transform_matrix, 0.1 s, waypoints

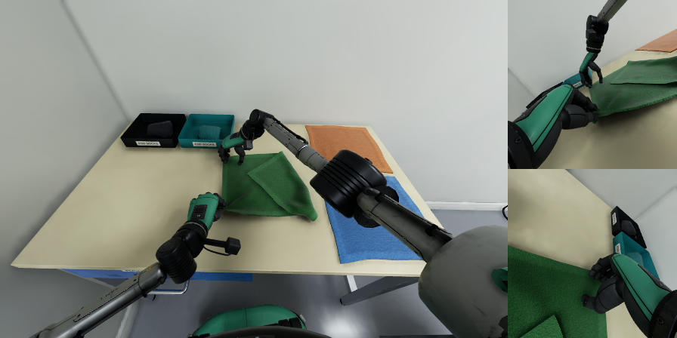R 638 -6 821, 0 1 -100, 38 93 1, 40, tips 15 19 124, 21 75 125, 4 74 125, -13 75 122, -27 78 109. L 419 39 839, 41 -26 -87, -89 7 -44, 0, tips 15 -46 125, 23 -54 127, 2 -49 126, -12 -47 121, -28 -49 109. Base. Head -8 42. Camera 123 -12 1329, 67 -10 -73, -14 -99 1
right matrix: -0.927 0.376 0.000 0.638 0.376 0.927 0.009 -0.006 0.003 0.009 -1.000 0.821; gripper: 0.040; thumb: 0.015 0.019 0.124; index: 0.021 0.075 0.125; middle: 0.004 0.074 0.125; ring: -0.013 0.075 0.122; little: -0.027 0.078 0.109
left matrix: -0.178 -0.893 0.414 0.419 -0.964 0.073 -0.257 0.039 0.199 -0.445 -0.873 0.839; gripper: 0.000; thumb: 0.015 -0.046 0.125; index: 0.023 -0.054 0.127; middle: 0.002 -0.049 0.126; ring: -0.012 -0.047 0.121; little: -0.028 -0.049 0.109
base: 0.000 0.000 0.000
head: -0.138 0.732

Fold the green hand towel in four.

right matrix: -0.927 0.376 0.000 0.639 0.376 0.926 0.009 -0.006 0.003 0.009 -1.000 0.821; middle: 0.004 0.075 0.125
left matrix: -0.179 -0.893 0.414 0.420 -0.964 0.074 -0.256 0.039 0.198 -0.445 -0.874 0.839; thumb: 0.021 -0.088 0.099; index: 0.018 -0.026 0.112; middle: 0.006 -0.035 0.118; little: -0.028 -0.048 0.109
